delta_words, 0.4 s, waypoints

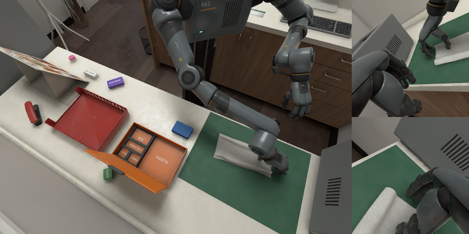R 373 773 157, 0 100 0, 93 0 -37, 56, tips 17 11 124, 27 83 125, 6 83 125, -16 83 121. L 459 672 357, 1 98 -18, -12 18 98, 32, tips 17 -23 123, 26 -71 125, 6 -71 124, -15 -71 121. Base. Camera 800, -5 89 45, 100 5 0

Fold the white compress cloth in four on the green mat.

R right 1 down 16 near 1 tipaway 0 open 1t500500500i500500500m500500500r500500500 L right 0 tipaway 0 open 1t500500500i500501500r500501500 B500500500
